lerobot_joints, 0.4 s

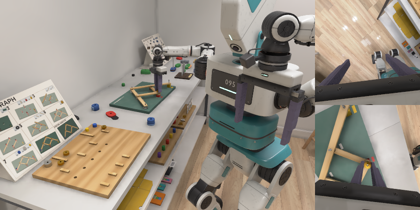R joints 88 142 -88 103 -88 90 139, 38 -654 848, 0 0 -100, -2 100 0, 24. L joints -9 138 37 105 -38 94 -143, 349 269 1107, 0 0 -100, 0 -100 0, 128. Torso joints 270. Base. Camera 887 571 1442, -51 -74 -43, -82 57 -2
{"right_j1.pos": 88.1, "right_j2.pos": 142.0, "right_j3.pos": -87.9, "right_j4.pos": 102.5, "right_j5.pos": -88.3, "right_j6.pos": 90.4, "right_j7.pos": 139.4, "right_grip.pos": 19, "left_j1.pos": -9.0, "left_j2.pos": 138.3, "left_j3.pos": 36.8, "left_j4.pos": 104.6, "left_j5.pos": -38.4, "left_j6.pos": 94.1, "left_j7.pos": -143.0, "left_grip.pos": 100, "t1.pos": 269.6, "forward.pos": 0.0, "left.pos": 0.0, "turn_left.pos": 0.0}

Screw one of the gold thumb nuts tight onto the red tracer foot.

{"right_j1.pos": 88.0, "right_j2.pos": 142.0, "right_j3.pos": -88.1, "right_j4.pos": 102.6, "right_j5.pos": -88.3, "right_j6.pos": 90.1, "right_j7.pos": 156.7, "right_grip.pos": 0, "left_j1.pos": -9.0, "left_j2.pos": 138.4, "left_j3.pos": 36.8, "left_j4.pos": 104.6, "left_j5.pos": -38.4, "left_j6.pos": 94.1, "left_j7.pos": -143.0, "left_grip.pos": 100, "t1.pos": 269.5, "forward.pos": 0.3, "left.pos": 0.0, "turn_left.pos": 0.0}
